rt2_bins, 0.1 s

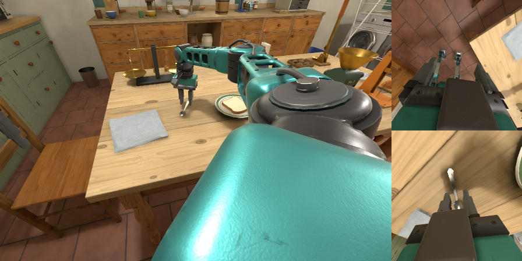R 449 -619 40, 0 0 -100, -95 -31 0, 31. L 451 -42 242, 0 0 -100, 0 -100 0, 94. Camera 82 -73 446, 37 -65 -67, -87 -50 0

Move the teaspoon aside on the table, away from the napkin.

0 129 127 126 128 128 128 169 128 128 128 128 128 128 0
